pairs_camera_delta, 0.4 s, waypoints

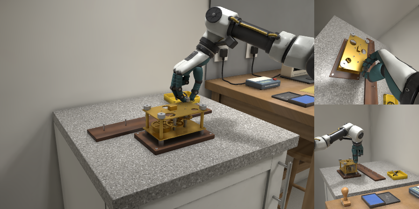R 91 -23 844, 1 94 33, -97 9 -22, 12, tips 14 34 124, 23 61 125, 6 61 125, -10 41 62, -21 40 56. Base. Camera 1227, 0 -95 -32

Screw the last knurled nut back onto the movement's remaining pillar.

position x=+1 y=+0 z=-1 rotation rx=+0.0 ry=+42.5 rz=+15.2 grip=-12 thumb thumb_x=+3 thumb_y=+8 thumb_z=-2 index index_x=-1 index_y=-5 index_z=-1 middle middle_x=+0 middle_y=-7 middle_z=-3 ring ring_x=+0 ring_y=+1 ring_z=-5 little little_x=+0 little_y=+0 little_z=-3 | base forward=+0 left=+0 turn_left=+0.0
